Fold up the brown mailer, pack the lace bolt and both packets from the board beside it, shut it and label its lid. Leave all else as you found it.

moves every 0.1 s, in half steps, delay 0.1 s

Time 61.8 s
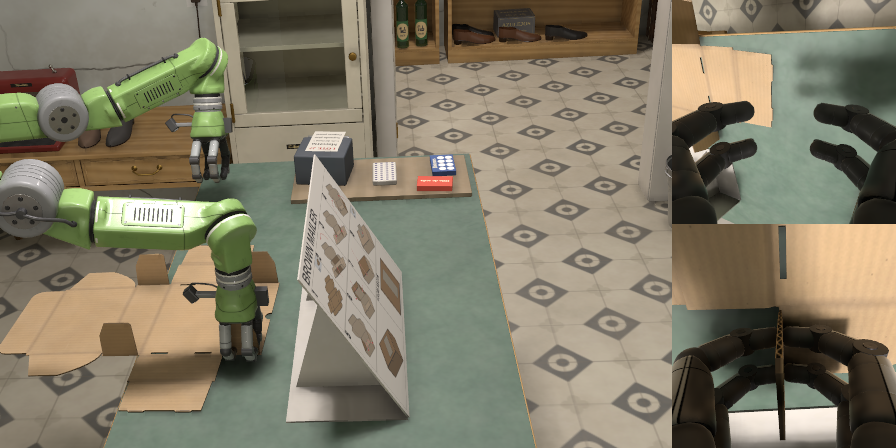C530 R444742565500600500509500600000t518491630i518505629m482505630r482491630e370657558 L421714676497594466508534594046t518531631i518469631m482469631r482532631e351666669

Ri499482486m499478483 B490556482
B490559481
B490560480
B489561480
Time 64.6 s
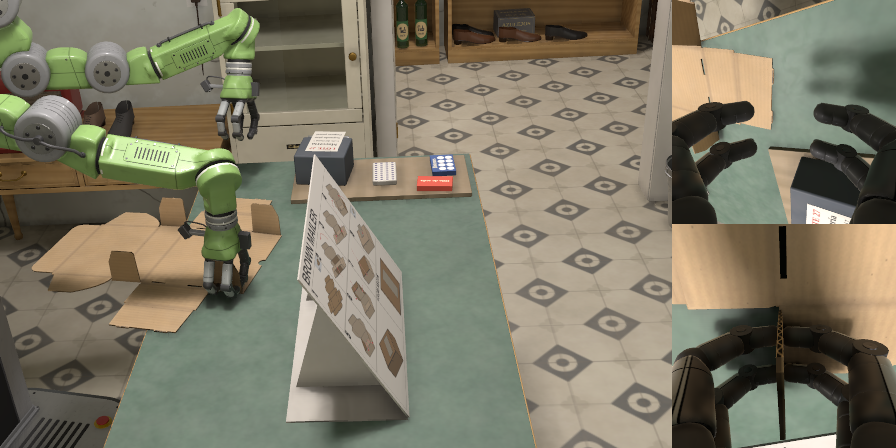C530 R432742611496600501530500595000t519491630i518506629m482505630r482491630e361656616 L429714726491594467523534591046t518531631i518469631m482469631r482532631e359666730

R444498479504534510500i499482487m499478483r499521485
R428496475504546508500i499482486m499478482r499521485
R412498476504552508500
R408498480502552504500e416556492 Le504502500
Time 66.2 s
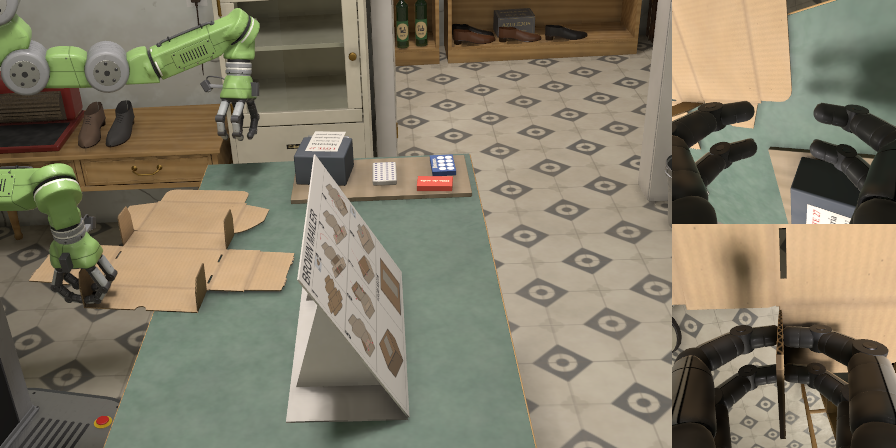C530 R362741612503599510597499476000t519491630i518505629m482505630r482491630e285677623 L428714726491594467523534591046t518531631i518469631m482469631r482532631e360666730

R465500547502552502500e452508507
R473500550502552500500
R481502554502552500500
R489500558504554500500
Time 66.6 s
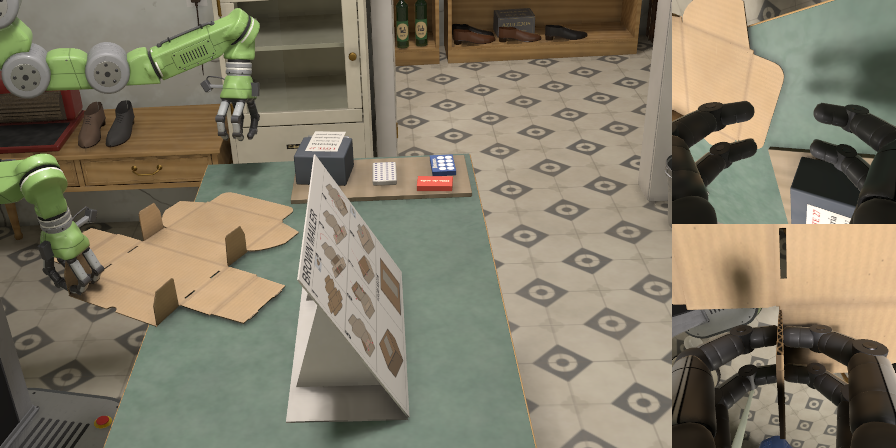C530 R357742623507599508581499441000t519491630i518505629m482505630r482491630e275677623 L429714726491594467523534591046t518531631i518469631m482469631r482532631e360667730

R497498554504548500500
R501500546502538500500
R505500534502528500500
R504498524502518500500
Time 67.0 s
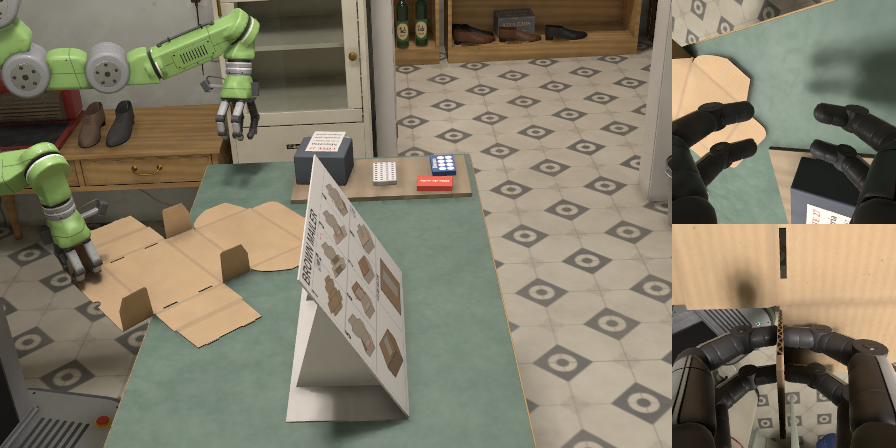C530 R357742634509599506559500420000t519491630i518505629m482505630r482491630e275675621 L429714726491594467523534591046t518531631i518469631m482469631r482532631e360667730

R502498514502508498500
Re502548500
Re502548502
hold
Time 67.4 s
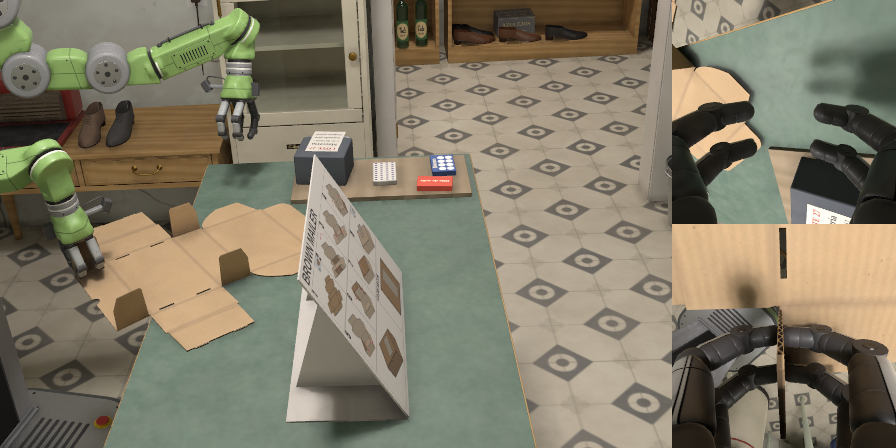C530 R358742635509599506556500417000t519491630i518505629m482505630r482491630e275675621 L428714726491594467523534591046t518531631i518469631m482469631r482532631e360667730

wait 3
R496498498
Re500546502
Re502548502
hold
hold
R496498498506502494500
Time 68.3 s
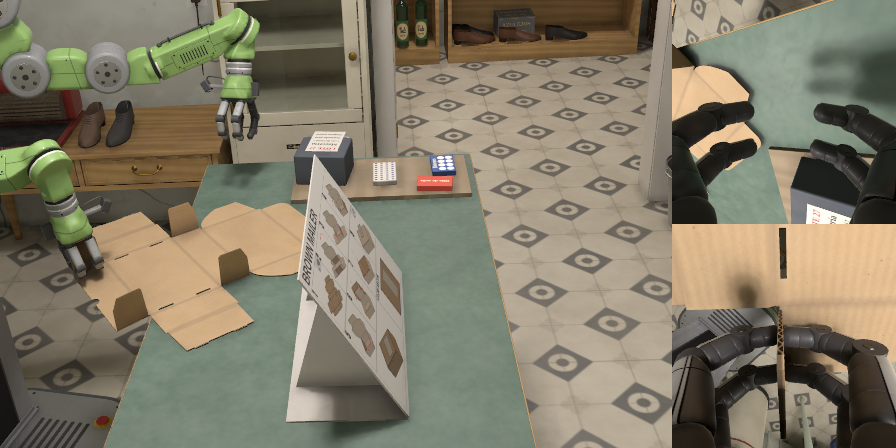C530 R357742635509599507557500418000t519491630i518505629m482505630r482491630e275675621 L429714726491594467523534591046t518531631i518469631m482469631r482532631e360667730

R496496498510502486500e470508501
R494494496510500484500
R494494498510500486500
R496496498506500492500
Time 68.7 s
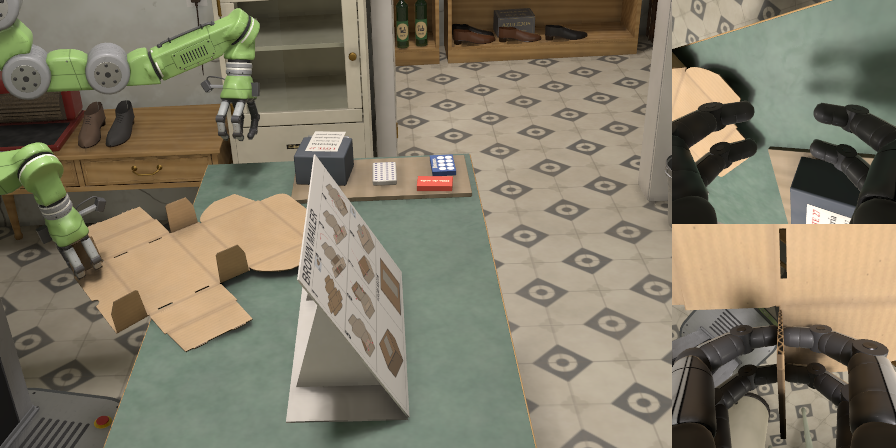C530 R357741635518598512556500417000t519491630i518506629m482505630r482491630e268676621 L429714726491594467523534591046t518531631i518469631m482469631r482532631e360667730

hold
hold
hold
R500500506500502498500
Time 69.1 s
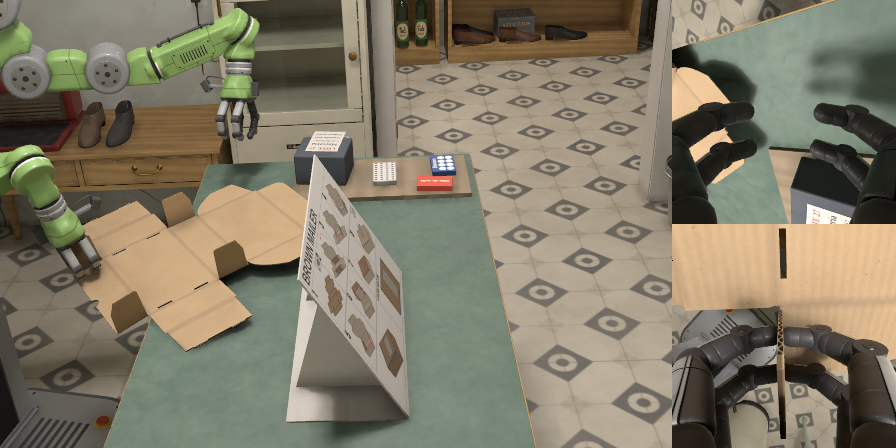C530 R357741635520597514556500417000t519491630i518505629m482505630r482491630e268676621 L429714726491594467523534591046t518531631i518469631m482469631r482532631e360667730

R502498512500506498500
R508498524502514498500
R519498540502522500500
R531498555500528500500
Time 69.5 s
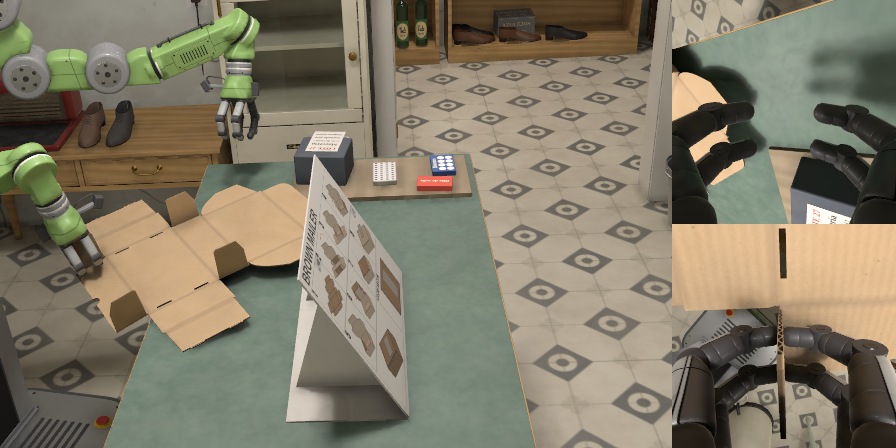C530 R359741639521597512550500413000t519491630i518505629m482505630r482491630e270676620 L428714726491594467523534591046t518531631i518469631m482469631r482532631e360667730

R543498565500530498500
R547498569502528498500
R549496571502526498500
R551498569502526498500
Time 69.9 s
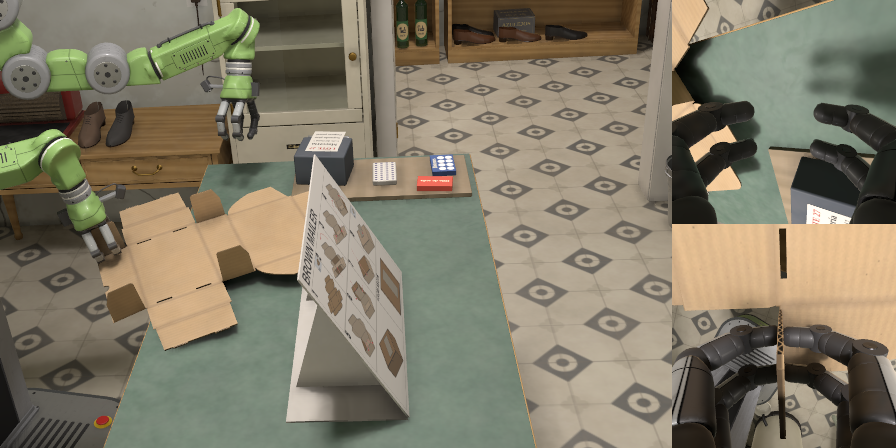C530 R369741653523597507530500405000t519491630i518506629m482505630r482491630e284678622 L429714726491594467523534591046t518531631i518469631m482469631r482532631e360667730

R553498567502524498500
R553498565502522498500
R555496565502520498500
R555498563502520500500
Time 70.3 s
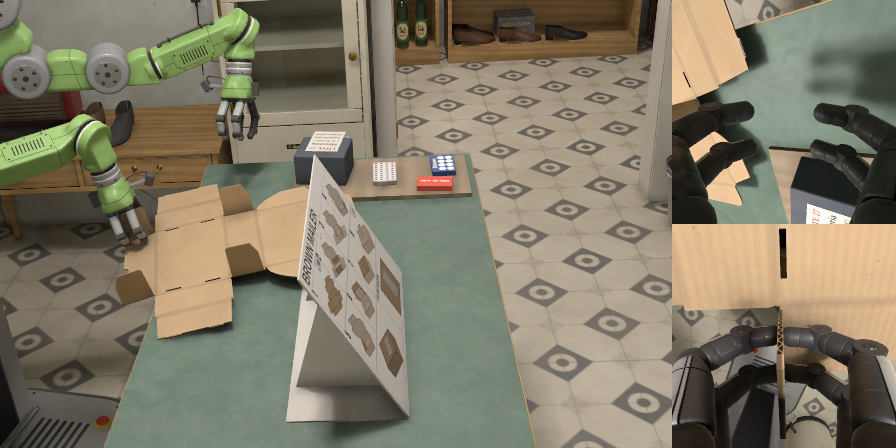C530 R381741668524597503512500401000t519491630i518505629m482505630r482491630e300677630 L429714726491594467523534591046t518531631i518469631m482469631r482532631e360667730

R557498561502520504500
R559500561502520508500
R559500559502520510500
R551502549502516516500
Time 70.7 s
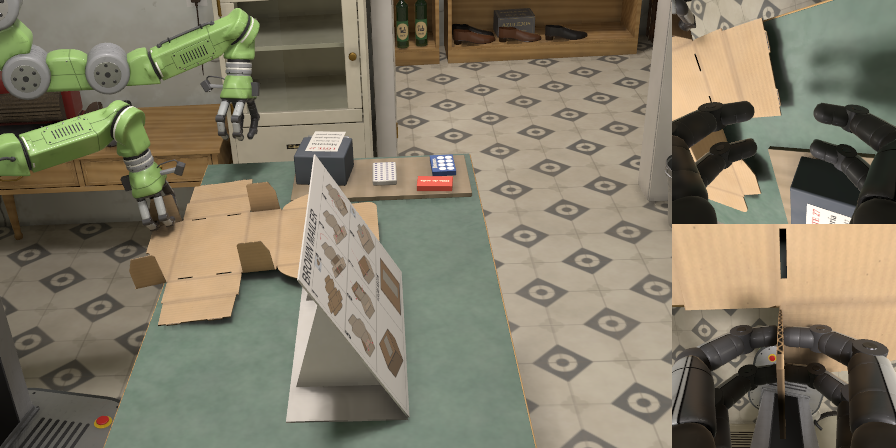C530 R394741682518598500496500400000t519491630i518506629m482505630r482491630e319672643 L429714726491594467523534591046t518531631i518469631m482469631r482532631e359667730

R541502537502512520500
R528502521502508518500
R518500512504504516500
R506500504504502510500
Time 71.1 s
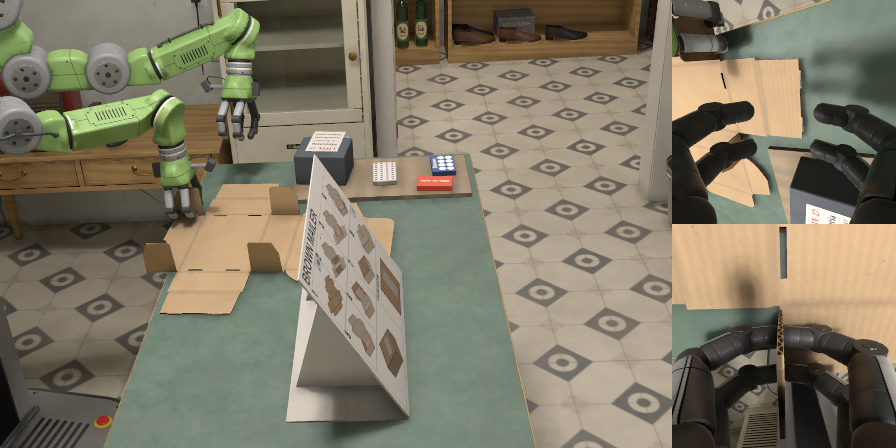C530 R402742690504600499488500401000t519491630i518506629m482505630r482491630e335664651 L429714726491594467523534591046t518531631i518469631m482469631r482532631e359667730

hold
hold
hold
R498498498500500500500
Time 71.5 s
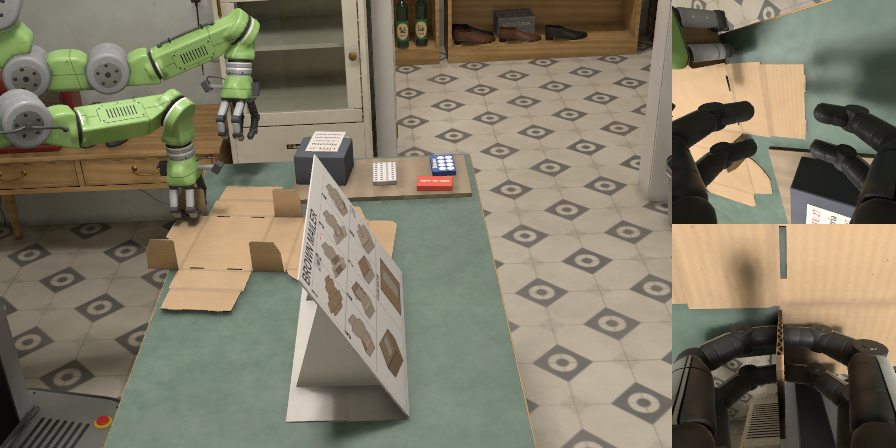C530 R402742690501600501487501401000t520491630i518505629m482505630r482491630e336664651 L429714726491594467523534591046t518531631i518469631m482469631r482532631e359667730

hold
Rt499506496i500490493m500488492r500512493
Rt500499500i500499500m500499500r500501500
R496498498500500500500i500501500m500501500r500499500
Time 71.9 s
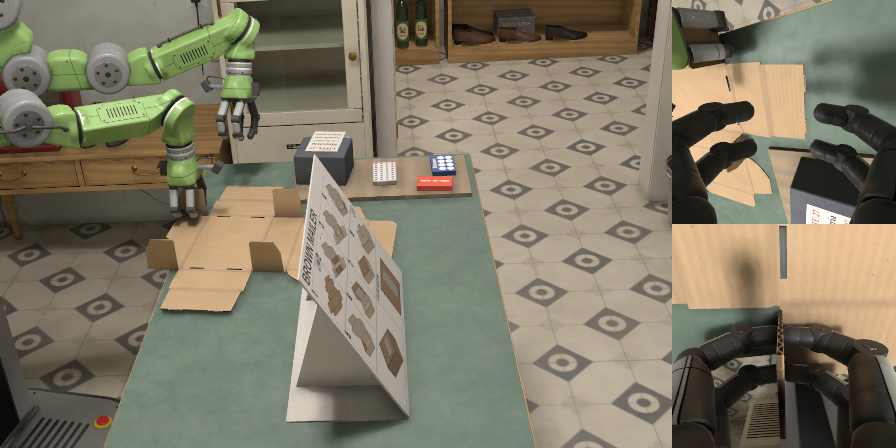C530 R403742690500600500487500401000t519491630i518505629m482505630r482491630e337663652 L429714726491594467523534591046t518531631i518469631m482469631r482532631e359667730

Rt500498500i500502500m500502500r500498500
Rt500498500i500502500m500502500r500498500
Rt500497500i500503500m500502500r500498500
Rt500492500i500510500m500511500r500492500
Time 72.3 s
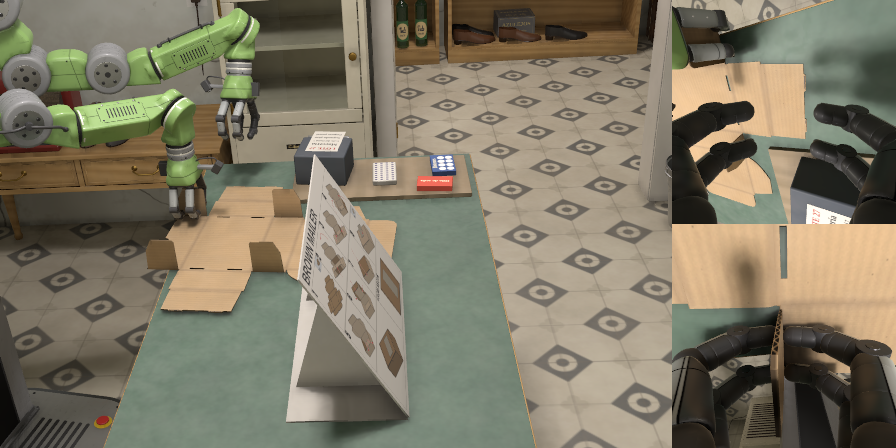C530 R402742690500600500487500401003t519488630i518508630m482508631r482488630e337663652 L429714726491594467523534591046t518531631i518469631m482469631r482532631e359667730

Rt499488500i500515500m500516499r500487500
Rt499484500i500518501m500519500r500483500
Rt500488501i500515500m500515500r500487500
Rt500493501i500509500
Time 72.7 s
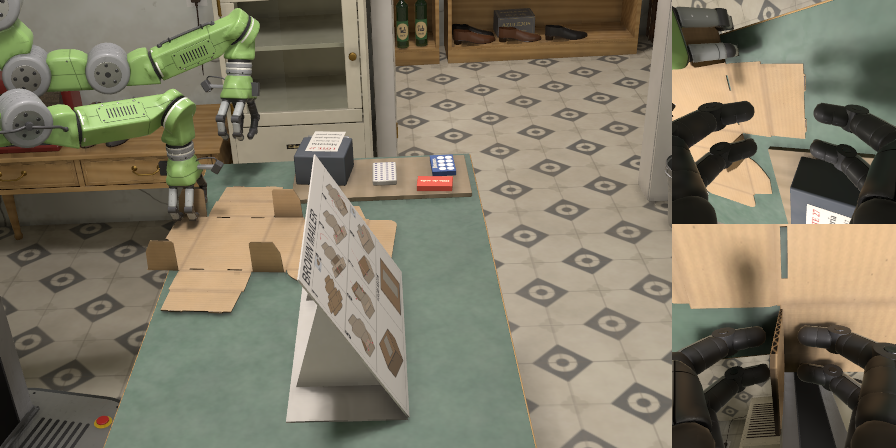C530 R403742690500600500487500401035t518473631i518524630m482525631r482474630e337663652 L429714726491594467523534591046t518531631i518469631m482469631r482532631e359667730

hold
hold
Rt500500499
R498480498
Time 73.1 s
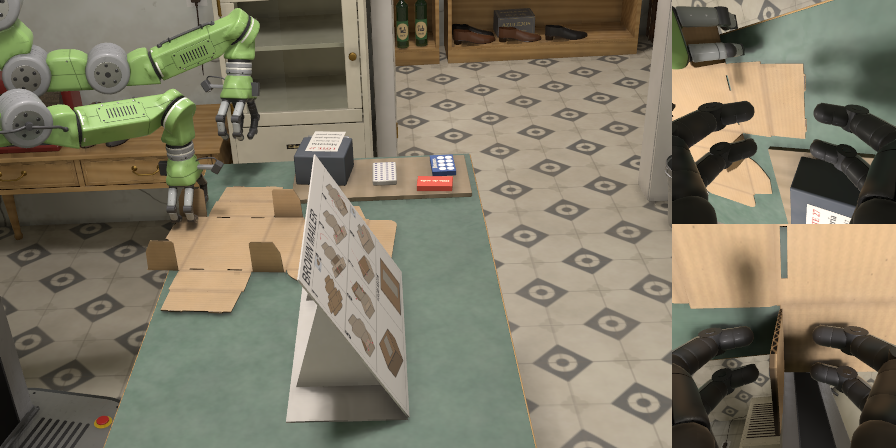C530 R402742690500600500487500401046t519469631i518530630m482531631r482469630e337663652 L429714726491594467523534591046t518531631i518469631m482469631r482532631e359667730

R498448498e498494498
R498426498500498500500e496492498
R496418498500492500500e500484500
R502424492500472500500e506478498
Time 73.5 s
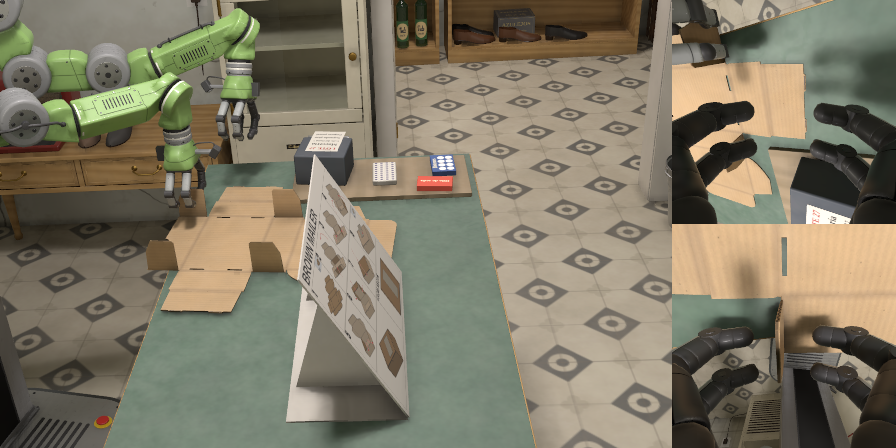C530 R402729690501600501490501401046t519469630i518530630m482531631r482469630e335661651 L429714726491594467523534591046t518531631i518469631m482469631r482532631e359667730

R510438480500442502500e512482496
R517458468498422502500 L504512490504496498500
R523474462498414500500 L516534476512490498500
R525486458500412500500 L521548464518486498500
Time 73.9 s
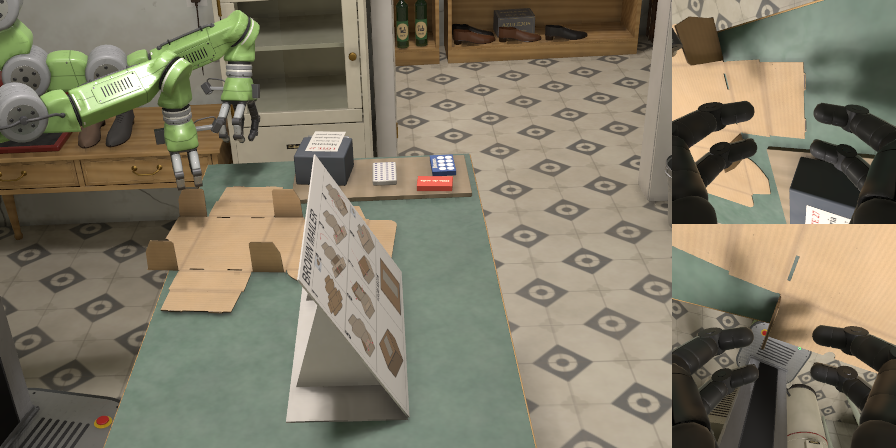C530 R406719684500600500542500409046t519469630i518530630m482531631r482469630e337660648 L430717724493595470520531593046t518531631i518469631m482469631r482532631e360670728

R525494454500412500500 L523552462518484496500
R525496454500412500500 L517540470514488494500
R521500460500412500500 L508518486508494496500
R519502462500412500500 L500502496
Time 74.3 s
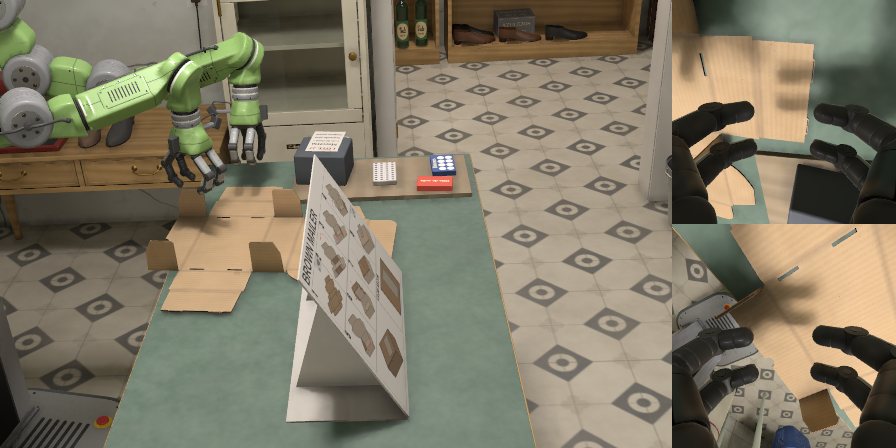C530 R412719675500600500589500455046t519469630i518530630m482531631r482469630e341661645 L435726718497598479513521597046t518531631i518469631m482469631r482532631e360675723

R519506462500412500500
R521508462500412498500e520520486 Le502498500
R521510460500412498500
R521512462500412500500
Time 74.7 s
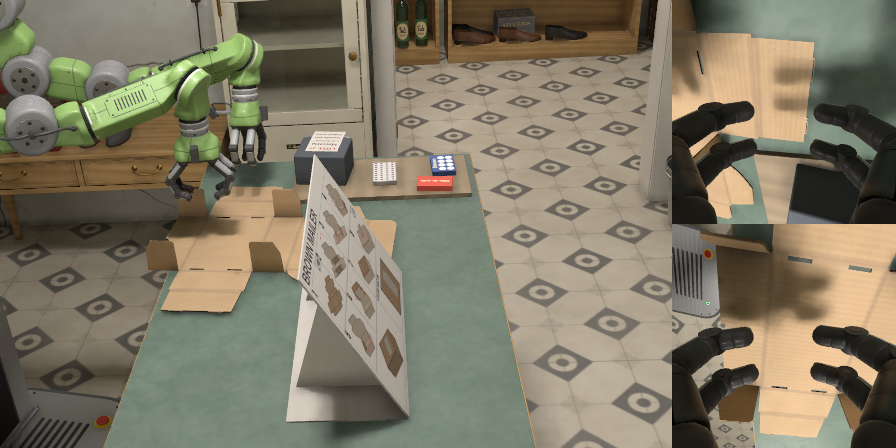C530 R417721666500600500598500519046t519469630i518530630m482531631r482469630e344665642 L435726718497598479513521597046t518531631i518469631m482469631r482532631e360675723

R519512464500410498500
R517512466500412498500
R515512468500412498500
R515514468502410498500
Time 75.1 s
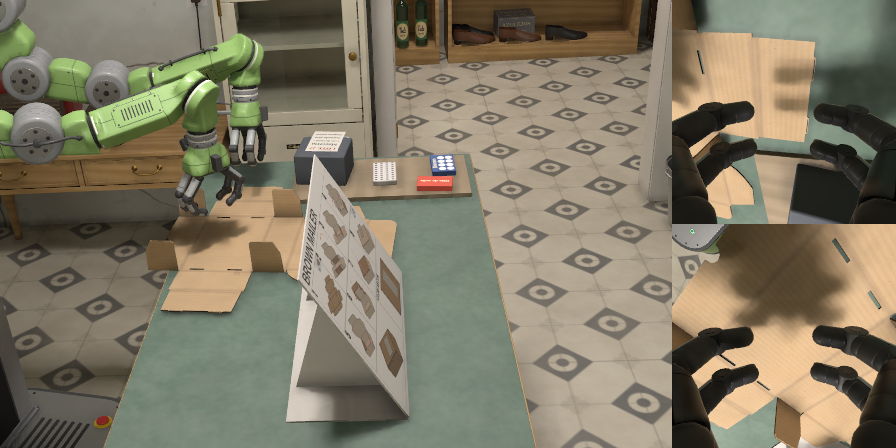C530 R422724659500600500565500576046t519469630i518530630m482531631r482469630e347667639 L435726718497598479513521597046t518531631i518469631m482469631r482532631e360675723

R515516468502410498500
R517516468502412498500
R517516468500412498500
R512512476500432498500
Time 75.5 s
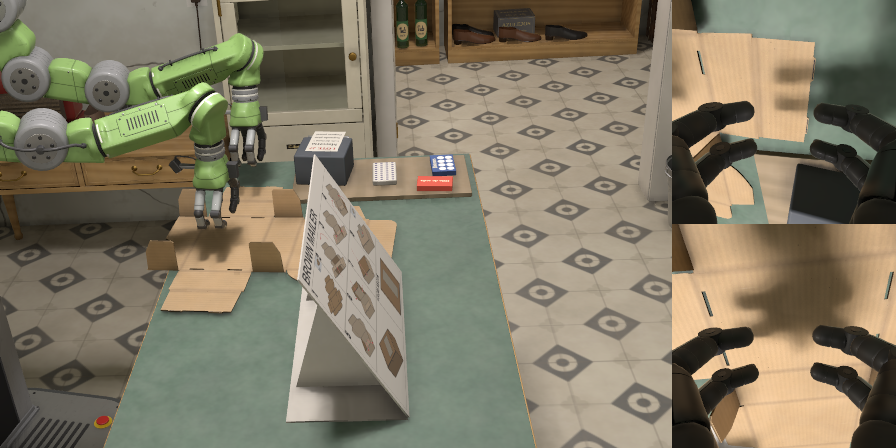C530 R426728652500600502503498600046t519469630i518530630m482531631r482469630e350669636 L435726718497598479513521597046t518531631i518469631m482469631r482532631e360675723

R504504488500468498500
R498498496500492500500
hold
hold
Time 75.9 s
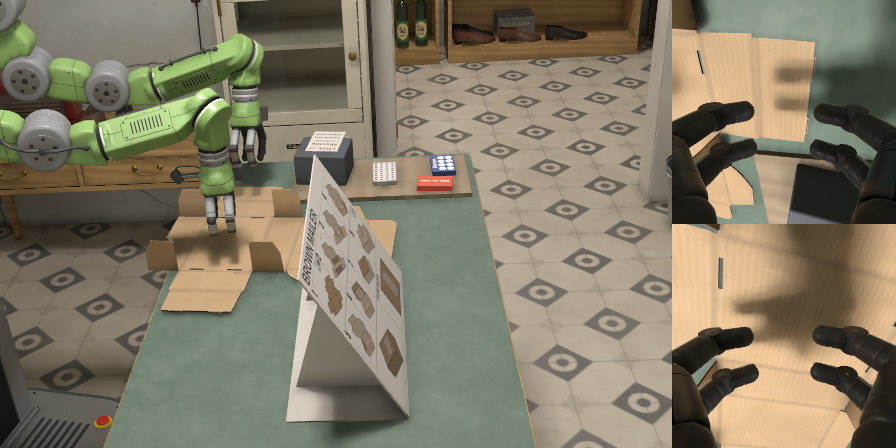C530 R427728651499600502489498599046t519469630i518530630m482531631r482469630e351668635 L435726718497598479513521597046t518531631i518469631m482469631r482532631e360675723

hold
hold
R496498498
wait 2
R496498498 L496498498
R492498494 L494498492 B502500502
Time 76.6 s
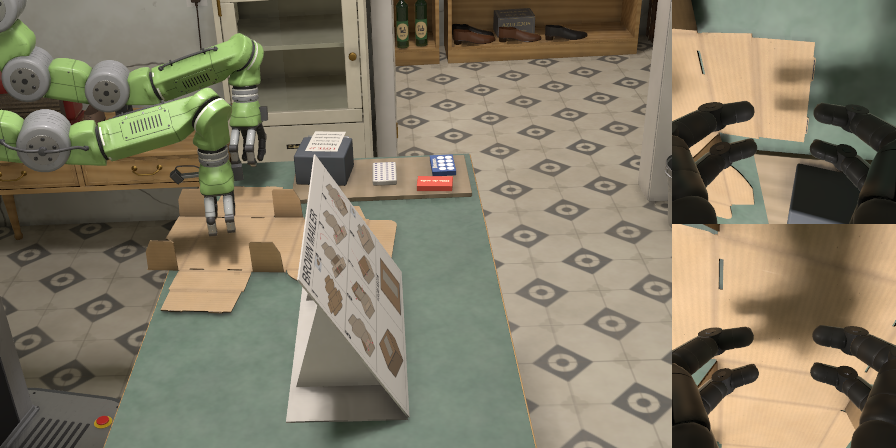C530 R427728651500600502489498599046t519469630i518530630m482531631r482469630e351669635 L435726718497598479513521597046t518531631i518469631m482469631r482532631e360675723

R486498486500502498500 L492498486500502500500 B504501505
R480498478500504500500 L490498480500504500500 B507502509
R474500474500506500500 L485498472500506500500 B510502512
R469500471500506500500 L483500468500506500500 B512503514
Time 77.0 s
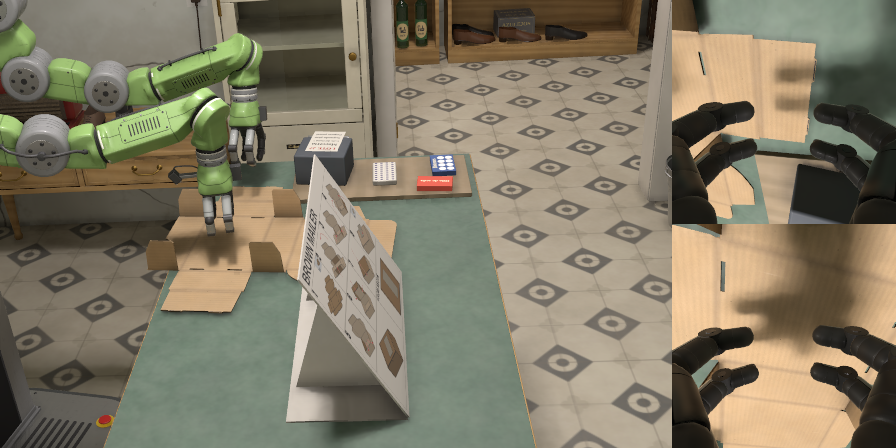C530 R427728651500600502489498599046t519469630i518530630m482531631r482469630e351672634 L434726718497598479513521597046t518531631i518469631m482469631r482532631e360676724

R467502467500506502500 L481500464500506500500 B513503516
R465500467500506502500 L479498464500506500500 B514503517
R463498467500506500500 L479498464500506500500 B514503517
R465498467500506500500 L481496464500506500500 B513503516
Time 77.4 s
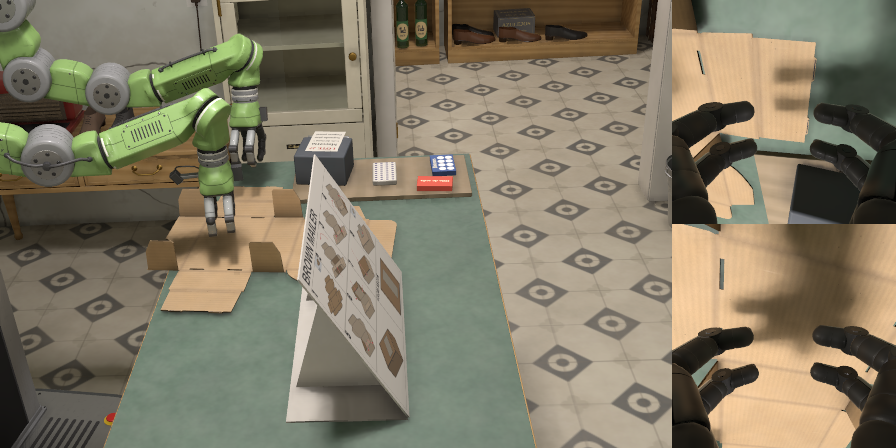C530 R427728651500600502489498599046t519469630i518530630m482531631r482469630e352677634 L435726718498598480512520597046t518531631i518469631m482469631r482532631e360677724

R469498471500506500500 L481498468500506500500 B511503514
R474498476 L486498476500506500500 B509503511
R480500482500502502500 L488498482 B507502508
R488498490500502502500 L492496490 B504501505
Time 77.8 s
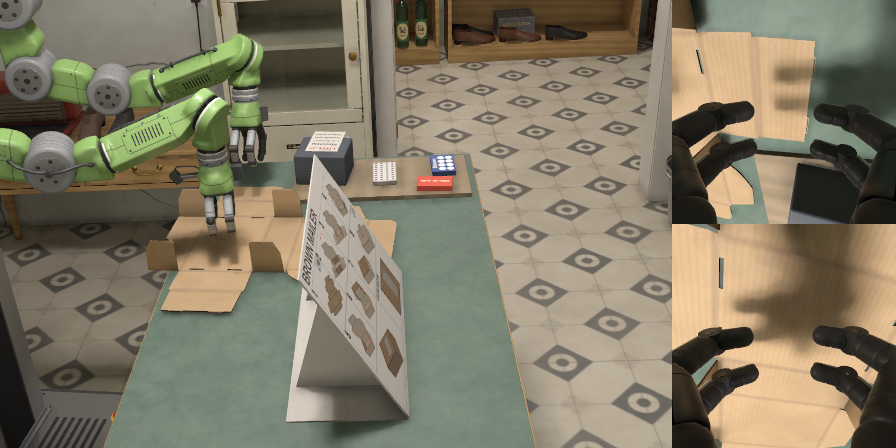C530 R427728651500600502488498599046t519469630i518530630m482531631r482469630e352680634 L435726718498598480513520597046t518531631i518469631m482469631r482532631e360678725

hold
L496498496
L496498498
hold
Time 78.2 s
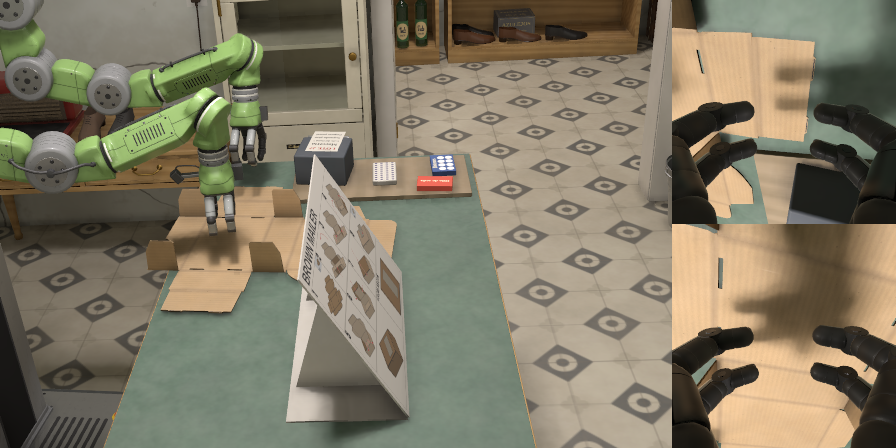C530 R427728651500600502489498599046t519469630i518530630m482531631r482469630e353680634 L435726718498598480512520597046t518531631i518469631m482469631r482532631e360678725

hold
R506530500e504498500 L502530500e502502500
R510560500 L502560500
R506564500 L500564500
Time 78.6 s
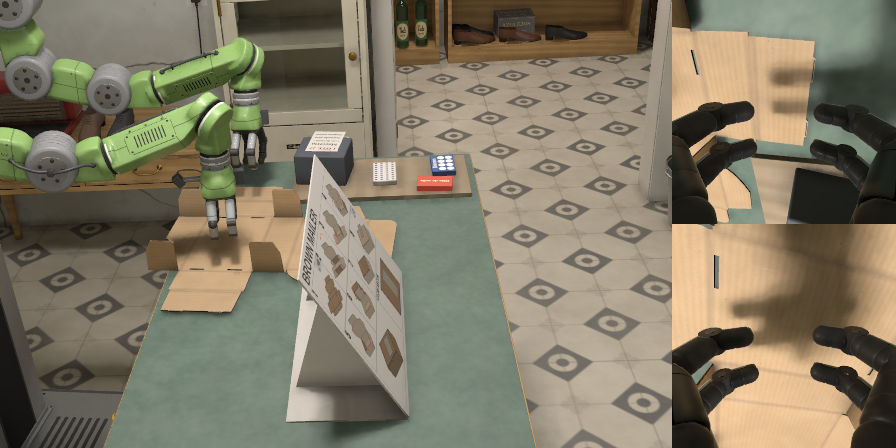C530 R428735651499600502489498599046t519469630i518530630m482531631r482469630e353680634 L435732718497598480512520597046t518531631i518469631m482469631r482532631e360679725

R500556500 L498552498
R498548498 L498534498
R496542498 L496518498
R496524500r500500501
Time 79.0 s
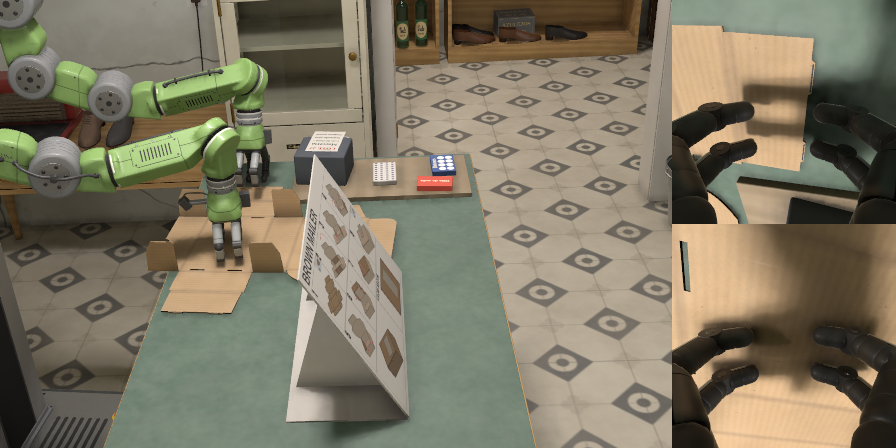C530 R429744651500600502489498599045t519469629i518530630m482531630r482470629e353683634 L435741718497598480512520597046t518531631i518469631m482469631r482532631e360682725

R494524498i500501501r500499502
Rt500500502
Ri500501502m500500502r500499503
Rt500500503m500500502
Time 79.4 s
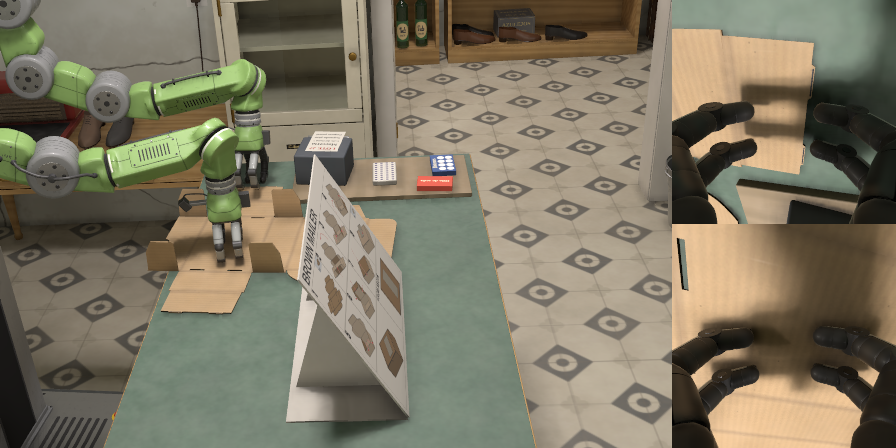C530 R429744651501600501489499599045t519469629i518531629m482531630r482470629e354683634 L435741718498598480512520597046t518531631i518469631m482469631r482532631e360682725

hold
Ri500501502r500498503 L502500498
Rt499499503i500501503r500498503 L504500500
Rm500500502
Rr500497504
